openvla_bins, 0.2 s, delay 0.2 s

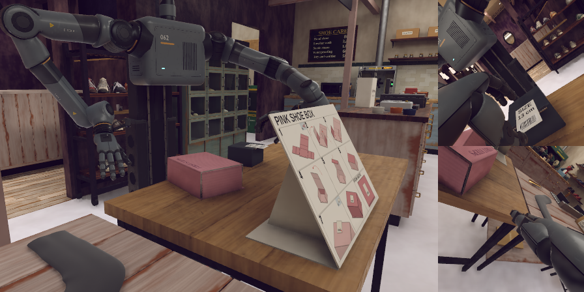R -352 91 992, 0 98 19, 43 18 -88, 28, tips 58 103 74, 33 142 97, 6 153 101, -22 144 97. L 194 -44 1165, -42 81 41, 76 56 -33, 60, tips 17 -8 123, 27 -84 125, 6 -85 125, -16 -86 121. Base. Camera 1119, 1 -98 -20

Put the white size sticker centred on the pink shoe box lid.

128 128 128 128 128 128 75 128 128 128 128 128 128 128 128 128 128 128 128 128 128 128 128 128 128 135 126 122 129 127 131 128 128 124 127 128 124 127 128 128 128
